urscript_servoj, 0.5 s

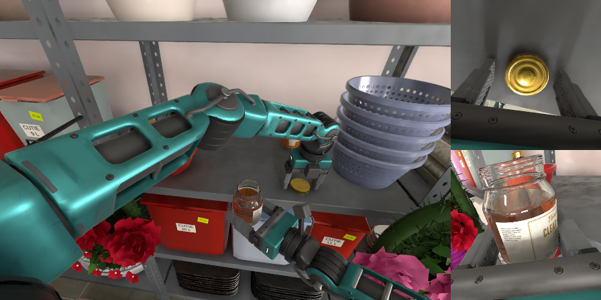R joints 53 15 -94 84 -130 -16 5, 424 184 955, 23 97 -1, 97 -23 0, 72. L joints 90 2 -120 40 -74 67 67, 622 88 923, 12 7 -99, 50 -87 0, 82. Torso joints 262. Camera 116 46 1355, 71 43 -56, 52 -85 0
servoj([0.9302, 0.2596, -1.6476, 1.4583, -2.2725, -0.2741, 0.0899]) # right
rq_move(60) # right
servoj([1.5661, 0.0287, -2.0990, 0.7001, -1.2914, 1.1749, 1.1692]) # left
rq_move(33) # left
set_torso([0.262])

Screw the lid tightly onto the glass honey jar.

servoj([0.9300, 0.2606, -1.6458, 1.4607, -2.2722, -0.2732, 0.0886]) # right
rq_move(87) # right
servoj([1.5658, 0.0282, -2.0985, 0.6984, -1.2909, 1.1758, 1.1680]) # left
rq_move(51) # left
